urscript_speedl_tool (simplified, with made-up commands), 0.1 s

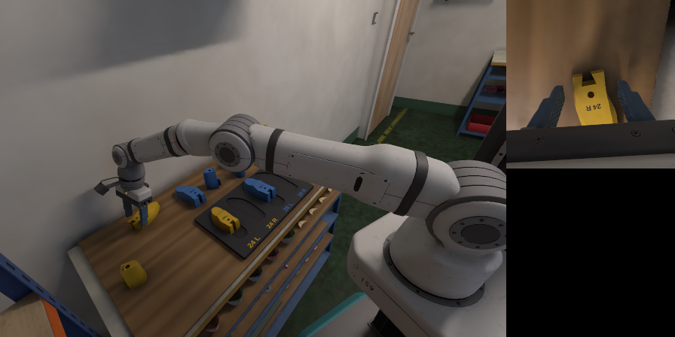R -426 537 513, -20 96 -19, -86 -8 51, 65. Base. Camera 589, -5 58 81, 100 8 0

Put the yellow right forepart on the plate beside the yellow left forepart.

speedl(in_tool([-0.008, -0.002, 0.034, 0.00, 0.00, 0.00]), a=5)
rq_move(104)
set_base([0.000, 0.000, 0.00])
